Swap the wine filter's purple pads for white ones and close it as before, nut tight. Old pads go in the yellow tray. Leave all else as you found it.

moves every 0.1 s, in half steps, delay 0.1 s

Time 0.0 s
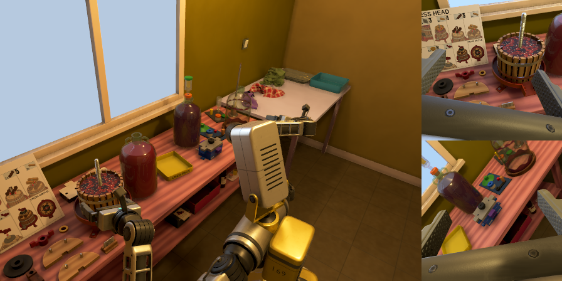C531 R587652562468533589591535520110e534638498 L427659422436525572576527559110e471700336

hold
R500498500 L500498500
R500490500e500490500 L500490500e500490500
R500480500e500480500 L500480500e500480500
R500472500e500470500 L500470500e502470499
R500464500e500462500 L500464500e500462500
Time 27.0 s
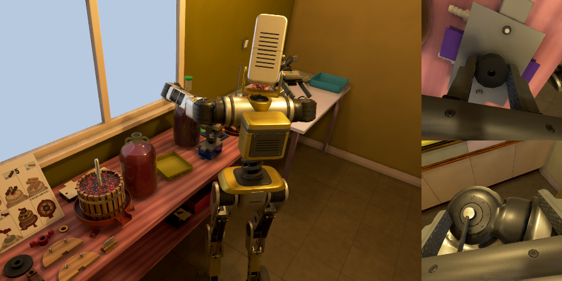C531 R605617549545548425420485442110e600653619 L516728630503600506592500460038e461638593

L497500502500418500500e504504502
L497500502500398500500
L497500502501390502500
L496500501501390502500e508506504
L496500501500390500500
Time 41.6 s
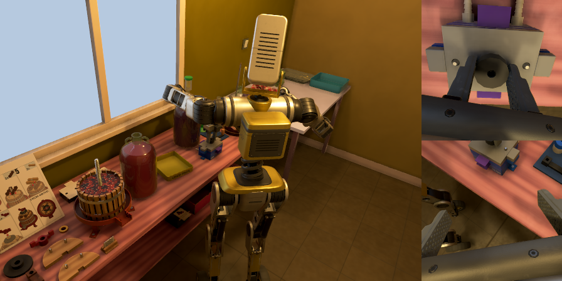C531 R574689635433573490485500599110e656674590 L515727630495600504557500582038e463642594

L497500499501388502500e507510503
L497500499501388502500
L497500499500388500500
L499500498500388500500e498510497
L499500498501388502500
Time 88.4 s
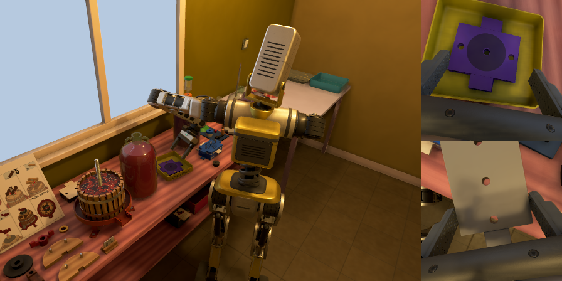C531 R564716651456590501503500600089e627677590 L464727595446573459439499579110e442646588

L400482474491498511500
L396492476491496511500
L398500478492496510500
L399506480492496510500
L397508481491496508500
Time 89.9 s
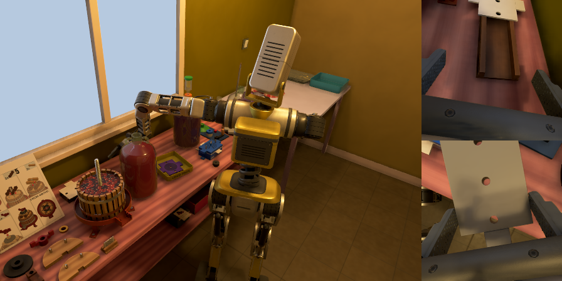C531 R564716651456590501503500600089e627677590 L387731565441550437427500568110e434642567

L435518426500490500500
L434518429500492500500
L436518432498494501500
L449514443498496501500e510534522
L464510462e506528505
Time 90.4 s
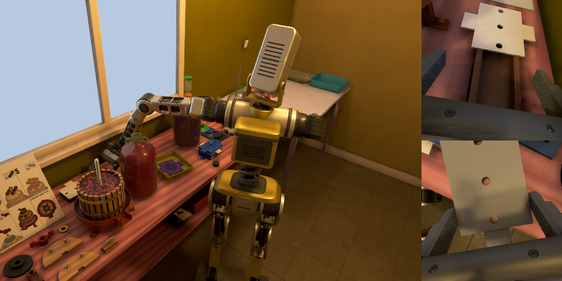C531 R564716651456590501503500600089e627677590 L370736546445548432423500563110e436648573

L482504478502498499500e501514497
Le499504498
L500500500500500500500
hold
L499500498
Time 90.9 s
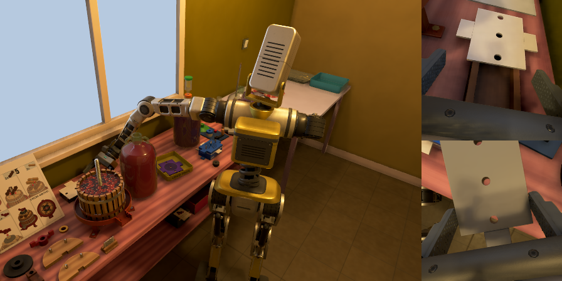C531 R564716651456590501503500600089e627677590 L367737544445549432422500563110e436650573

L491508494
L483516490
L477522484
L474520479e509546496
L478514479e506536488
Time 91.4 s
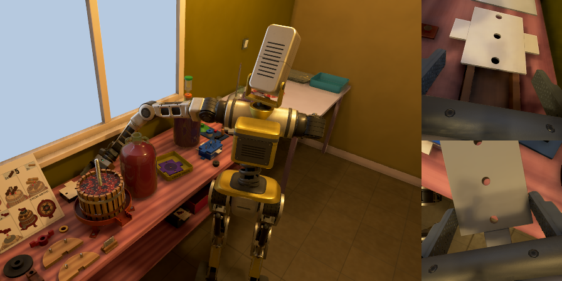C531 R564716651456590501503500600089e627677590 L363740541445548432422500563110e438656574

L482506481
L490502490
hold
L500500500
L498500501500500500472
hold
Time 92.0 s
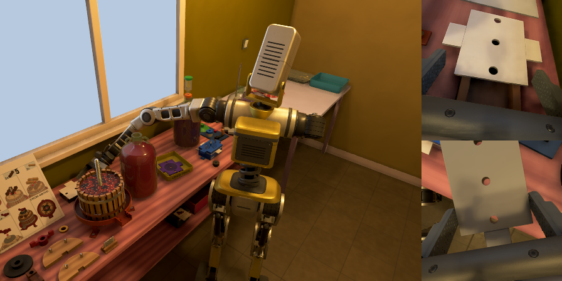C531 R564716651456590501503500600089e627677590 L360742538445549432422500563110e439661572

hold
hold
hold
L502500499500500500492
hold
L500500500
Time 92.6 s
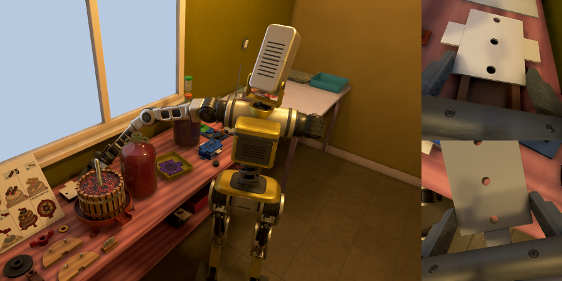C531 R564716651456590501503500600089e627677590 L360742538445549432422500563089e439662572

hold
L503498501
L513484501
L527470508
L547470533
L562478559500502500500
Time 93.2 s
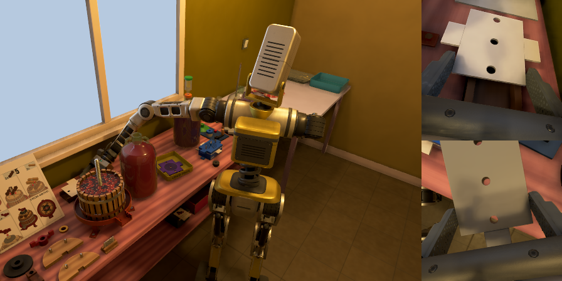C531 R564716651456590501503500600089e627677590 L366737541445549432422500563089e436650572

L567482576500504500500
L564482580500506500500
L564482580500508500500
L566482578502510499500
L569482576502512499500
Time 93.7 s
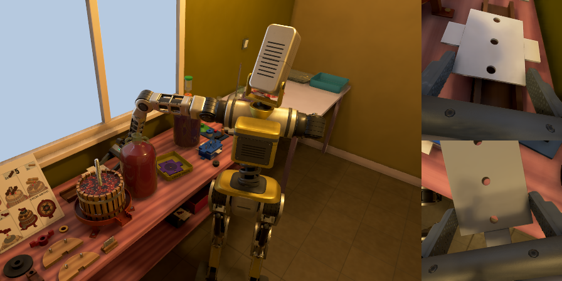C531 R564716651456590501503500600089e627677590 L384732562441550436427500568089e435640569

L573484571500518500500
L579488565500530500500
L581490558500542500500
L580494549500552500500
L580498542500556500500
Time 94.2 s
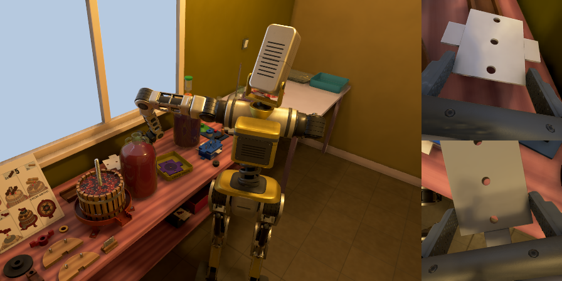C531 R564716651456590501503500600089e627677590 L406728579424550459452499588089e434638569

L581502537500558500500
L581502537498560501500
L579500533498560501500
L578498529500560500500
L577496524501560502500
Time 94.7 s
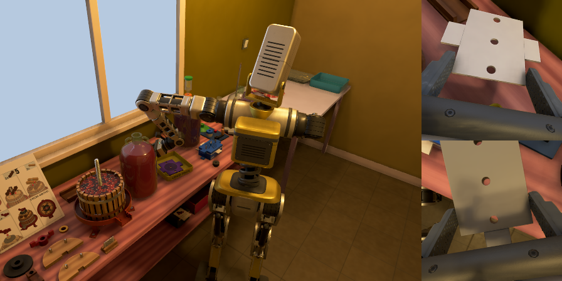C531 R564716651456590501503500600089e627677590 L427728589413550506506500600089e435642571

L578496522501560502500
L576496518500560500500
L575494514500560500500
L576492511501560502500
L576492508503560501500
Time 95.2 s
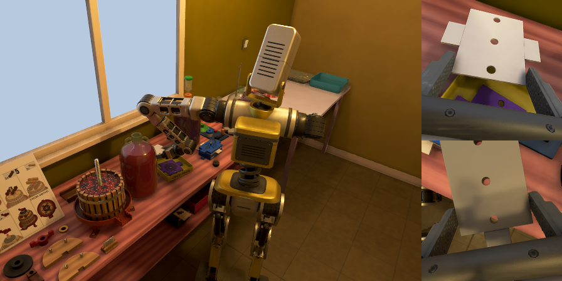C531 R564716651456590501503500600089e627677590 L448727593429549551559500581089e436649573

L578492507502560499500
L577492510501560502500
L580494513501560502500
L581494519502560499500
L580492528502560499500
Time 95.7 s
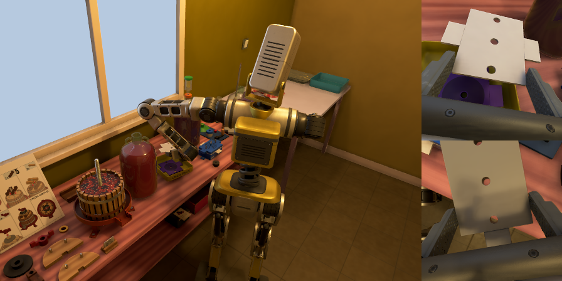C531 R564716651456590501503500600089e627677590 L468725595463548579591500542089e436652572

L579492533500560500500
L580494542500562500500
L580494549500562500500
L580496557500560500500
L579496562500560500500
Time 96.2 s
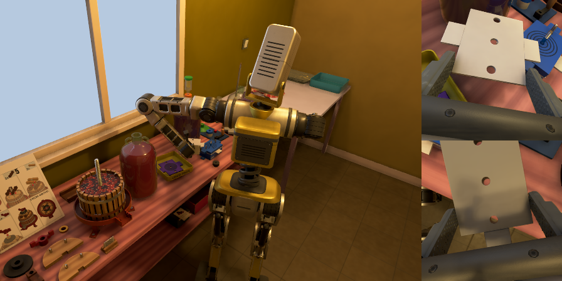C531 R564716651456590501503500600089e627677590 L492723607516548586598500482089e435644570

L577496563500560500500
L572496559500556500500
L554500547500544500500
L535504534498530501500
L517504518500516500500
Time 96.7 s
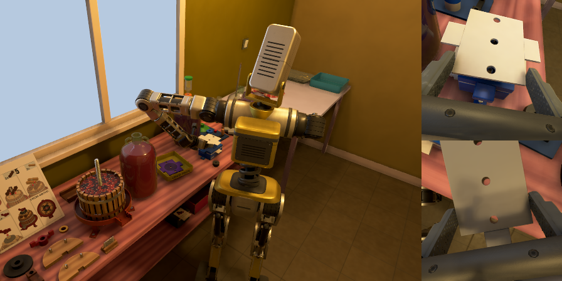C531 R564716651456590501503500600089e627677590 L508723620552549570580500441089e435641571

L506500505
hold
hold
L499510503
L501520502
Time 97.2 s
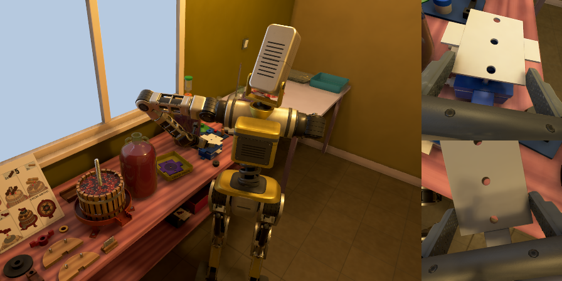C531 R564716651456590501503500600089e627677590 L509724621554548569579501439089e435642571

L500526500
L499526498
L500528500
L500530500
L500520500
